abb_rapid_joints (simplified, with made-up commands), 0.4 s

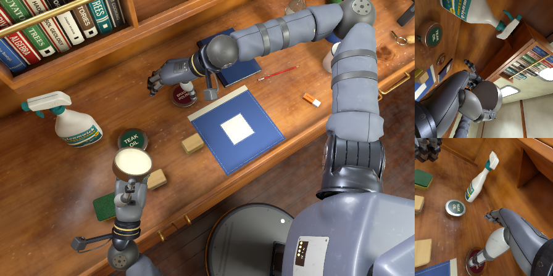R joints -17 99 13 118 77 -43 31, 499 -374 150, 9 4 -100, 98 15 10, 96, tips 15 -12 123, 21 106 124, 4 106 125, -13 106 122, -27 101 104. L joints 32 2 -33 83 -53 48 -112, 523 -121 254, -21 -51 84, -39 83 41, 76, tips 16 -4 125, 20 -94 125, 4 -95 125, -13 -88 122, -28 -87 110. Torso joints 683. Camera 364 0 868, 1 -35 -94, -98 -21 6
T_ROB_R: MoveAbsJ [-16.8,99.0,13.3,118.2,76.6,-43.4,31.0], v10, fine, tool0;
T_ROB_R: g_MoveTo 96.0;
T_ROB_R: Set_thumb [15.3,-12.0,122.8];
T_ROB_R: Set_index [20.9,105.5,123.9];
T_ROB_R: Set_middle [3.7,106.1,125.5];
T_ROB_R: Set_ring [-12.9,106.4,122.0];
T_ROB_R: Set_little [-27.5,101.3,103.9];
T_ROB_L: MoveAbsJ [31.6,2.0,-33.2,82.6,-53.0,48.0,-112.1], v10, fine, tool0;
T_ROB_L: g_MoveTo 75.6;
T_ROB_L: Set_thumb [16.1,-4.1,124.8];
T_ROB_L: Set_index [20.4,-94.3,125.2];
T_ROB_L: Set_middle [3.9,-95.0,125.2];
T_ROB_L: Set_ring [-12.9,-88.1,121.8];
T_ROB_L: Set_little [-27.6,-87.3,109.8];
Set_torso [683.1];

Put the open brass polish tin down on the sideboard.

T_ROB_R: MoveAbsJ [-18.5,106.2,21.1,119.5,89.9,-36.5,33.1], v300, fine, tool0;
T_ROB_R: g_MoveTo 95.5;
T_ROB_R: Set_thumb [15.4,-12.1,122.8];
T_ROB_R: Set_index [20.9,105.6,123.9];
T_ROB_R: Set_middle [3.8,106.3,125.4];
T_ROB_R: Set_ring [-12.8,105.7,121.8];
T_ROB_R: Set_little [-28.3,104.2,102.0];
T_ROB_L: MoveAbsJ [31.6,2.1,-33.3,82.7,-53.0,47.9,-112.0], v10, fine, tool0;
T_ROB_L: g_MoveTo 60.5;
T_ROB_L: Set_thumb [17.0,-58.1,109.8];
T_ROB_L: Set_index [18.6,-60.2,122.3];
T_ROB_L: Set_middle [4.4,-75.2,123.3];
T_ROB_L: Set_ring [-11.4,-81.1,121.7];
